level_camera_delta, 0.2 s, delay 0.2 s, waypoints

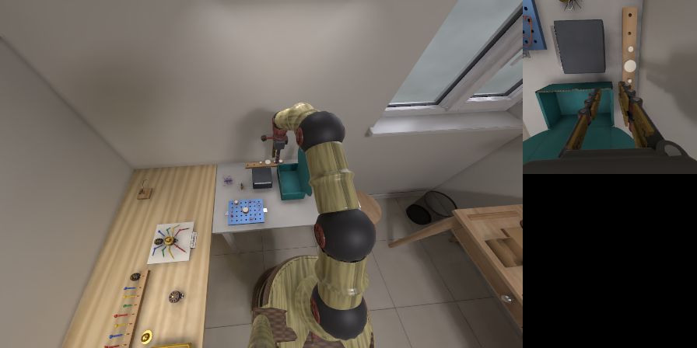R 91 799 672, -1 100 2, -8 -2 100, 36. Base. Camera 952, 0 82 57, 100 0 0

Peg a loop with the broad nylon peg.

R522526536497500499500 B500500500
